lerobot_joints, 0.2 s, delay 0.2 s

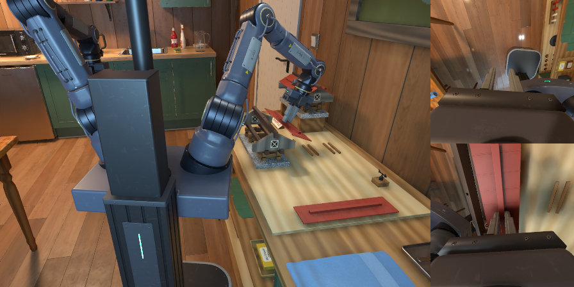R joints 1 34 -60 89 25 79 -80, 352 -444 171, -12 37 -92, 27 -88 -39, 11. L joints 20 -7 9 114 -20 70 -5, 317 327 283, 0 0 -100, 0 -100 0, 29. Torso joints 539. Base. Camera -772 -266 610, 89 10 -44, 10 -99 -1
{"right_j1.pos": 1.1, "right_j2.pos": 34.4, "right_j3.pos": -59.7, "right_j4.pos": 89.3, "right_j5.pos": 25.0, "right_j6.pos": 78.6, "right_j7.pos": -79.6, "right_grip.pos": 10, "left_j1.pos": 19.6, "left_j2.pos": -7.1, "left_j3.pos": 8.9, "left_j4.pos": 113.6, "left_j5.pos": -19.8, "left_j6.pos": 70.5, "left_j7.pos": -4.7, "left_grip.pos": 26, "t1.pos": 539.1, "forward.pos": 0.0, "left.pos": 0.0, "turn_left.pos": 0.0}

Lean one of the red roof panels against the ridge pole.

{"right_j1.pos": 2.7, "right_j2.pos": 37.8, "right_j3.pos": -55.8, "right_j4.pos": 84.7, "right_j5.pos": 29.1, "right_j6.pos": 84.8, "right_j7.pos": -74.9, "right_grip.pos": 0, "left_j1.pos": 19.6, "left_j2.pos": -7.1, "left_j3.pos": 8.9, "left_j4.pos": 113.6, "left_j5.pos": -19.7, "left_j6.pos": 70.5, "left_j7.pos": -4.8, "left_grip.pos": 26, "t1.pos": 539.1, "forward.pos": 0.0, "left.pos": -0.1, "turn_left.pos": 0.0}
